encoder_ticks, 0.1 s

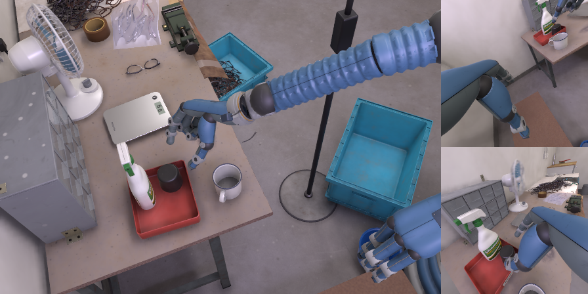R joints 119 3 -23 66 -15 -6 94, 997 -556 159, 60 20 -78, 31 -95 0, 55, tips 27 19 198, 27 130 200, 11 70 119, -19 64 107. L joints 139 3 54 110 89 53 -76, 595 -76 193, 0 0 -100, -100 0 0, 154, tips 26 17 196, 37 -167 198, 7 -168 200, -22 -169 194. Torso joints 102. Camera 1040 122 1149, -13 -54 -83, -94 34 -8
3400,2080,1782,2793,1876,1976,3119,55,27,19,198,27,130,200,11,70,119,-19,64,107,3629,2079,2666,3303,3064,2654,1185,154,26,17,196,37,-167,198,7,-168,200,-22,-169,194,102

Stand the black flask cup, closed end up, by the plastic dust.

3352,2067,1743,2740,1916,1967,3166,55,27,19,198,27,131,200,11,70,119,-19,64,107,3629,2080,2667,3303,3066,2655,1182,154,26,17,196,37,-167,198,7,-168,200,-22,-169,194,102
